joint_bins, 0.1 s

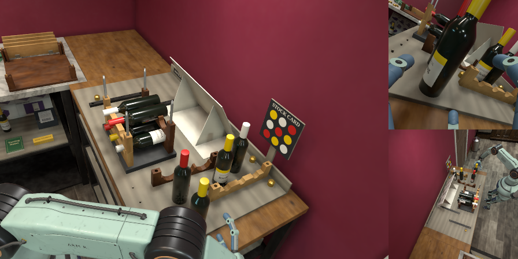R joints 40 70 74 -117 -109 117, 465 -138 98, 14 99 0, 99 -14 0, 120, tips 0 -68 147, 59 34 146, -59 34 147. Torso joints 311. Base. Camera 127 -448 868, 44 62 -65, 86 -49 11

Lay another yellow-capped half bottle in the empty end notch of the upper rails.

127 127 130 129 129 127 216 128 128 128 128 128 128 128 128 128 128 128 128 128
